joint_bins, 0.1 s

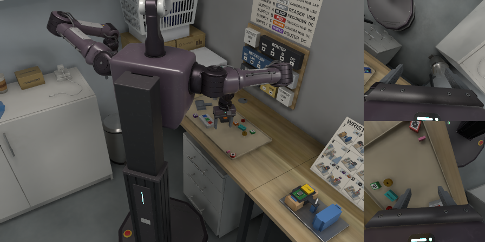R joints 84 54 -116 114 -63 -15 117, 373 -222 828, 0 0 -100, -50 87 0, 70. L joints -29 116 11 109 -64 15 121, 411 422 975, 0 0 -100, 0 100 0, 110. Torso joints 768. Base. Camera -907 -447 1864, 74 27 -62, 33 -94 -1

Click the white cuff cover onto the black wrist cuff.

127 110 130 114 127 134 122 161 127 128 128 128 128 128 128 255 129 128 128 128
